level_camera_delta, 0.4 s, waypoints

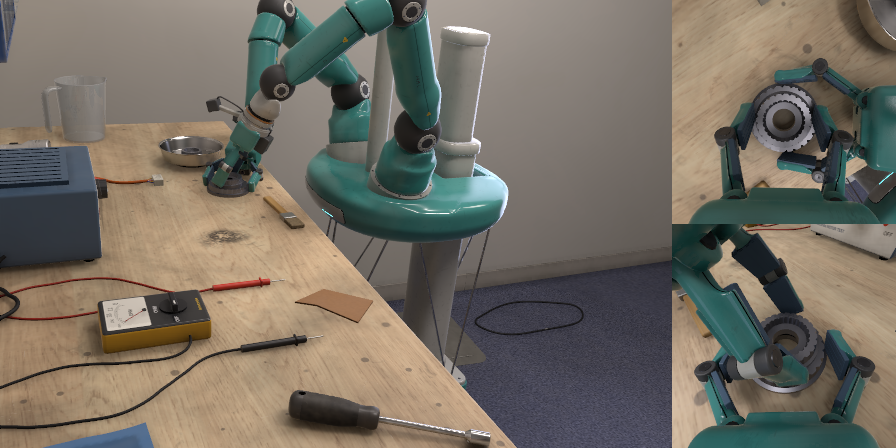R -194 497 1347, -17 33 -93, -98 -1 18, 87. L -199 478 1351, -45 89 10, 24 1 97, 64. Camera 513, 3 39 92, 100 -7 0

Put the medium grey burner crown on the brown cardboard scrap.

R500504500501500499490 L511455477501495500489
